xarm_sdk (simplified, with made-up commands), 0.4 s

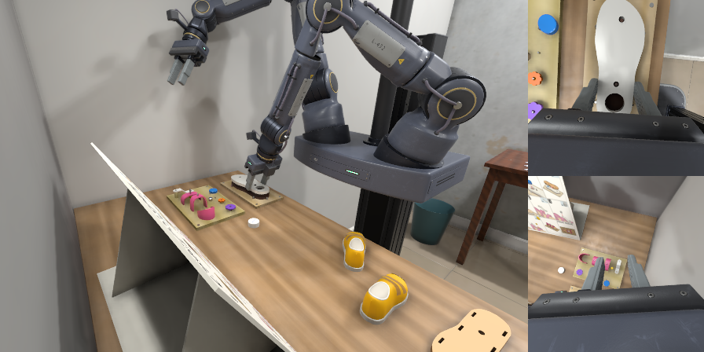R 499 -354 1155, 54 21 -82, 36 -93 0, 35. L 306 -220 824, 2 -41 -91, -100 -4 0, 55. Base. Camera 767 447 1173, -55 -75 -37, -81 59 2
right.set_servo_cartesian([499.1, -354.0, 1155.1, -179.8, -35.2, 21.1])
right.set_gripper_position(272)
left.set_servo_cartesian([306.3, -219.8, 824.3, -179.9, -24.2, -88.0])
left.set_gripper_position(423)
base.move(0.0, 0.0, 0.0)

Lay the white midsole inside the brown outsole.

left.set_servo_cartesian([306.4, -220.0, 812.6, -179.9, -24.2, -88.0])
left.set_gripper_position(349)
